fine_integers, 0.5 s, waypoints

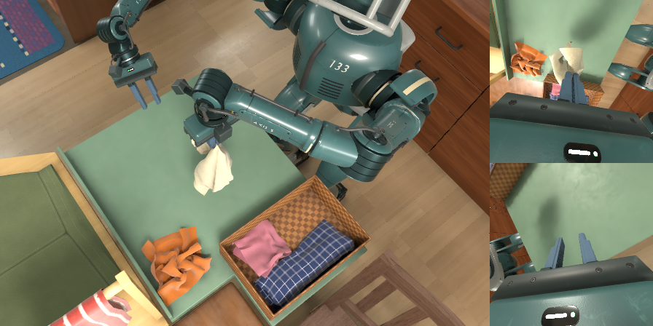R 487 -231 118, 0 62 -78, 88 -37 -29, 29. L 469 38 291, -1 -3 -100, -100 -1 1, 2. Base. Camera 734 437 1212, -28 -31 -91, -79 61 4
48652,-23067,11784,-21694,-12991,-4580,2883,46912,3834,29060,22141,-21900,232,195,0,0,0

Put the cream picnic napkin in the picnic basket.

47800,-22609,11769,-18941,-15774,-6533,2883,48758,-1611,24994,21868,-21620,933,0,-3,-2,0
